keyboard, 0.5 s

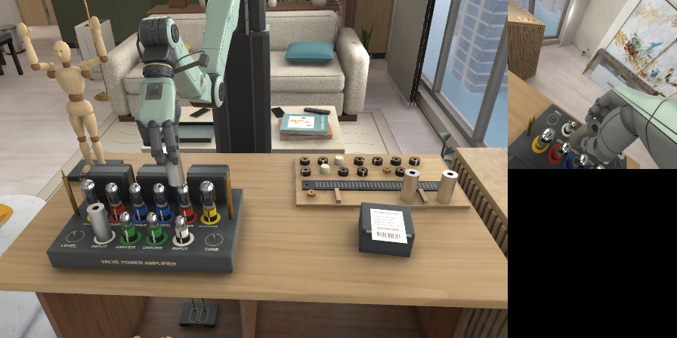R -202 438 773, 1 100 2, -6 2 -100, 29, tips 19 32 148, 32 79 149, 8 81 149, -14 52 67. Base. Camera 703, -2 53 85, 100 4 0

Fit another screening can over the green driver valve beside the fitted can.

> a106 f25 s44 e9 x15 thumb 1 0 -1
